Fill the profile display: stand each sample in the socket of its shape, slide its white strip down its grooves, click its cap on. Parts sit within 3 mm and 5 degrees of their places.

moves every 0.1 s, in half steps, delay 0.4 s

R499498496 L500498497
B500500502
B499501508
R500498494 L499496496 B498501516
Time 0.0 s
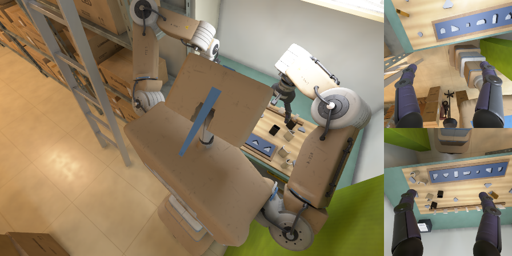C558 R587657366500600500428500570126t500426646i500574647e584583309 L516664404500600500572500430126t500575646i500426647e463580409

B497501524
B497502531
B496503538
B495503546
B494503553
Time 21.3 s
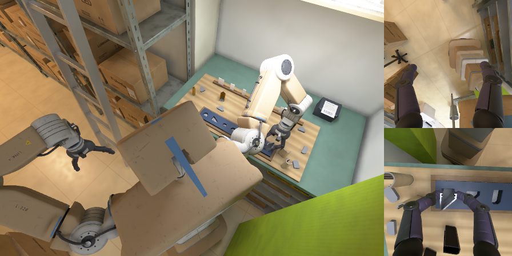C558 R608724357484596478418500558026t500479646i500522646e581616384 L398682321500600500587500550126t500575646i500426647e371608275

R499498496501500501500t500499500i500501500
R499498496t500497500i500503500
R499496496t500495500i500505500
R499492499t500492500i500507500
R499478499t500494500i500505500
R500462497t500495500i500505500
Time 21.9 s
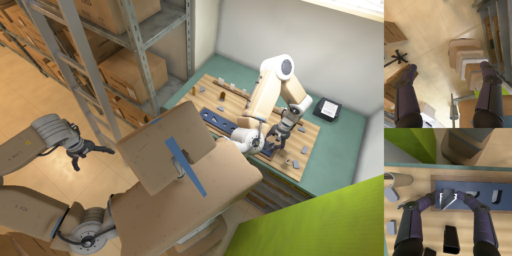C558 R608724357484596478418499558030t500477646i500524647e581616384 L398682321500600500587500550126t500575646i500426647e371608275

R500440497t500486500i500515500e475460488
R506426495t500486500
R529438490504510496500
R556464483510520490500
R567504481516532485500
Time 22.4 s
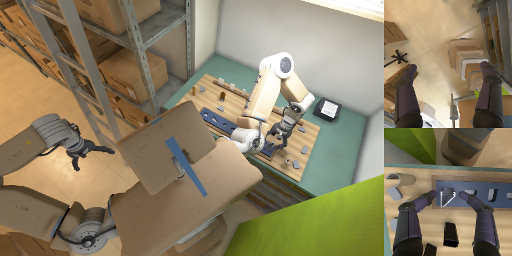C558 R608716357484596478418499558050t500466646i500533647e578611382 L398682321500600500587500550126t500575646i500426647e371608275

R569532479520540481500
R560540482518538481500
R548534487513532482500
R533524491509520486500
R523516492505512490500
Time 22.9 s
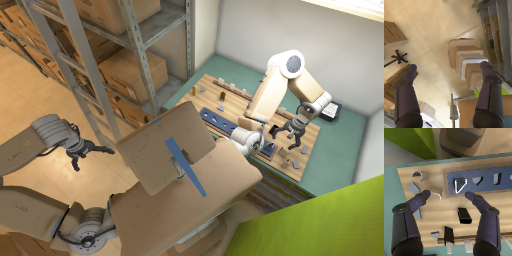C558 R621711354490599492433500574071t500456646i500543647e586607375 L398682321500600500587500550126t500575646i500426647e371608275

R511508495
R504500496
R500498497501500499500
hold
hold
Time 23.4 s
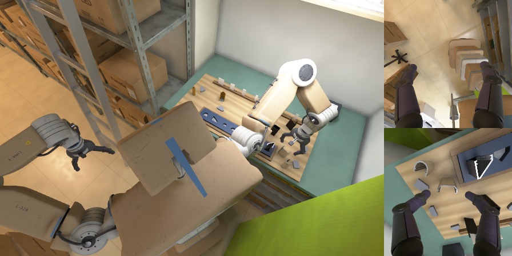C558 R630718352500600500447500585071t500456646i500544647e594611372 L398682321500600500587500550126t500575646i500426647e371608275

R499508496
R499522496
R499526499
R499524499t500506500i500494500
R499518496t500512500i500488500
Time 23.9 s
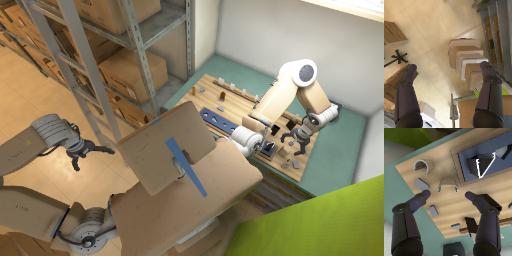C558 R630719352500600500447500585071t500456646i500544647e594612372 L397682321500600500587500550126t500575646i500426647e371608275

R499510496t500512500i500488500
Rt500512500i500488500
Rt500507499i500490498
Rt500504500i500499500
Rt500507498i500489497
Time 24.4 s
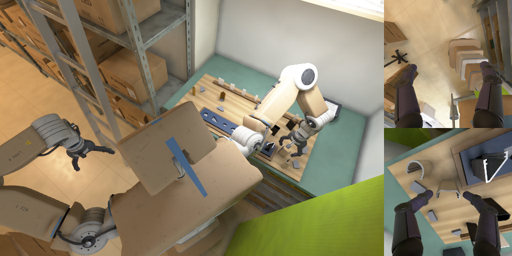C558 R630725352500600500447500585056t500464646i500537647e597615372 L398682321500600500587500550126t500575646i500426647e371608275

Rt500515496i500478494
Rt500520493i500469489
R500494497t500519494i500471490
R500476497i500472491
R499454499t500518495i500473492
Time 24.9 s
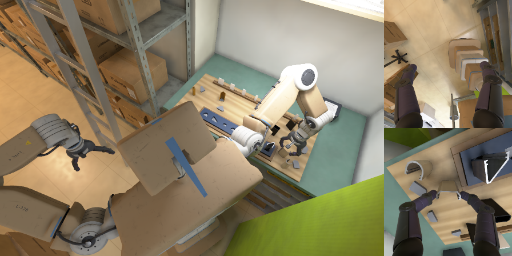C558 R630726352500600500447500585043t500471646i500530646e597616372 L398682321500600500587500550126t500575646i500426647e371608275

R499424499t500517495i500474492
R494404500t500516495i500475492
R474402511
R455416523500492500500t500516496i500475493
R444442531499466501500
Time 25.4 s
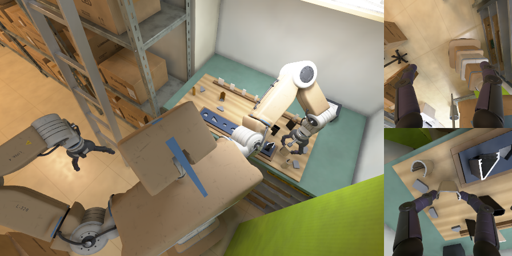C558 R630716352500600500447500585042t500471646i500530646e593610372 L398682321500600500587500550126t500575646i500426647e371608275

R441472531499442501500e433480516
R442490529500430503500
R450498525500428503500t500515496i500477493
R455502523501428501500
R457504521501426501500i500478494
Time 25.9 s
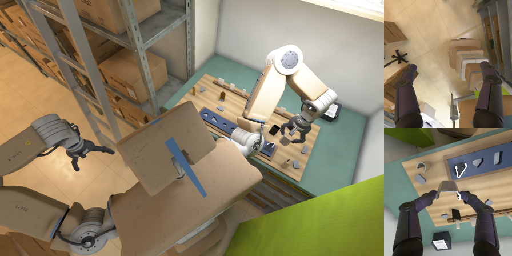C558 R620699358501600500433501574042t500471646i500530646e577600374 L397682321500600500587500550126t500575646i500426647e371608275

R458504520500428500500
R461504520500428500500t500514496
R463506521501426501500
R465508522501426501500
R468508522500428500500e466506507
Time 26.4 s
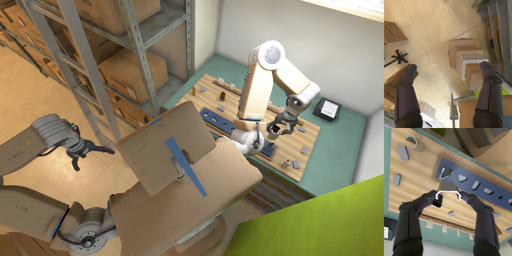C558 R608699365500600500401500516042t500471646i500530646e564600379 L398682321500600500587500550126t500575646i500426647e371608275

R471508525500428500500e464506506
R471506525500428500500e466508507
R470506523501426501500e466510507
R467508523501426501500e464510506
R468508522500428500500e463510505
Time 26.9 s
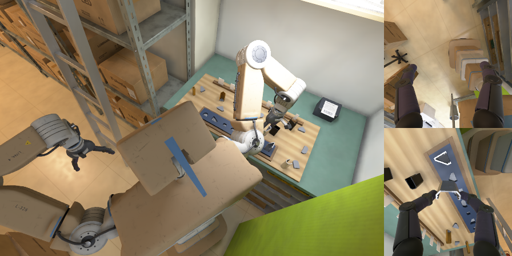C558 R598702372500600500414500449042t500471646i500530646e554602382 L398682321500600500587500550126t500575646i500426647e371608275

R467506520501428499500e462508503
R464508520503430500500
R463508519501428501500
R463508519500428500500
R460508519500428500500
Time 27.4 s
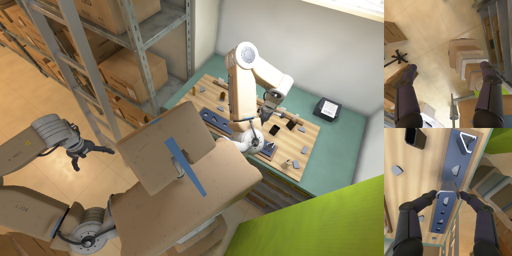C558 R589705380500600500472500404042t500471646i500530646e543605384 L397682321500600500587500550126t500575646i500426647e371608275

R456510517501428501500
R454514516501428501500
R453518514501430501500e453512494
R456522511500438500500e459518494
R462526509500448500500e463524499
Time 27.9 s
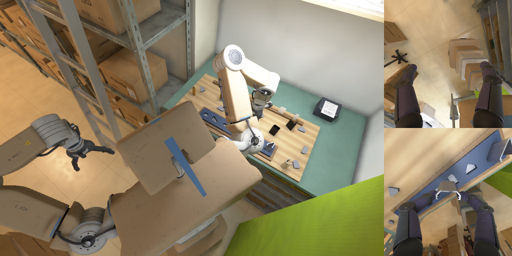C558 R579708385500600500533500406042t500471646i500530646e534608384 L397682321500600500587500550126t500575646i500426647e371608275

R474528505501466501500
R487526501501486501500
R496516498501496501500
hold
hold
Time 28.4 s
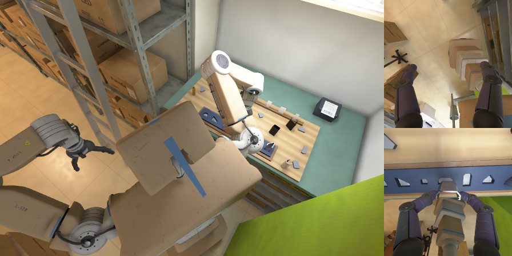C558 R567715389500600499579499439042t500471646i500530646e524613383 L397682321500600500587500550126t500575646i500426647e371608275

hold
R503496500
R504496504501498499500
R504498504
hold
R501500499
